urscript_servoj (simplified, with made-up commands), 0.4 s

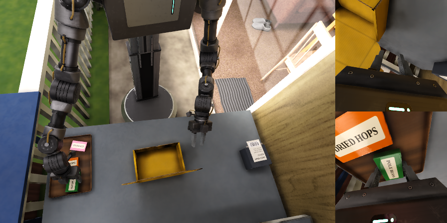R joints 28 24 13 44 -30 -56 20, 591 -535 21, 30 -7 -95, 23 97 0, 58. L joints 12 9 -27 95 -6 -53 41, 601 111 143, 73 -24 -65, 6 96 -28, 40. Torso joints 920. Base. Camera 742 -162 1023, -36 18 -91, 28 96 8
right: servoj([0.4966, 0.4179, 0.2256, 0.7640, -0.5228, -0.9703, 0.3546])
right: rq_move(121)
left: servoj([0.2167, 0.1576, -0.4699, 1.6610, -0.1026, -0.9224, 0.7184])
left: rq_move(162)
set_torso([0.920])
set_base([0.000, 0.000, 0.0000])

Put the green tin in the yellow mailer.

right: servoj([0.4628, 0.3612, 0.3873, 1.0820, -0.7523, -1.2641, 0.4934])
right: rq_move(125)
left: servoj([0.2161, 0.1581, -0.4663, 1.6611, -0.1080, -0.9214, 0.7212])
set_base([0.000, 0.000, -0.0001])
